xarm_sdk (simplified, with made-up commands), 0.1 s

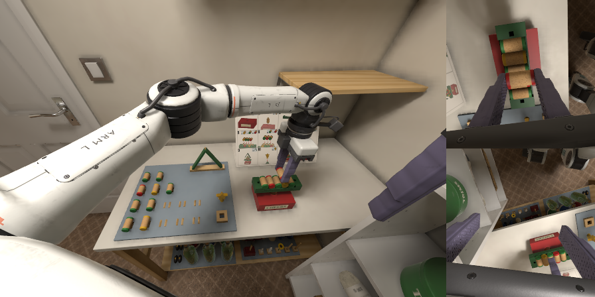R 310 -200 384, 0 0 -100, 0 100 0, 128. L 530 -46 171, -1 0 -100, -91 -42 1, 43. Base. Head 20 41. Camera 149 29 569, 71 26 -66, 35 -94 0
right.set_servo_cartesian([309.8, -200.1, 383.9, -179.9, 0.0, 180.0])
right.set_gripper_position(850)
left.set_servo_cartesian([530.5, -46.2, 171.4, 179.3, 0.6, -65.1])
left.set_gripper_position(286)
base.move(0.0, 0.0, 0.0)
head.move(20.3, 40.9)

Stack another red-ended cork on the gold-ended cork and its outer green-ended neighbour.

right.set_servo_cartesian([309.9, -200.3, 383.8, -180.0, 0.0, 180.0])
left.set_servo_cartesian([547.9, -68.7, 165.8, 180.1, 0.1, -65.1])
left.set_gripper_position(206)
base.move(-0.2, 0.0, 0.0)
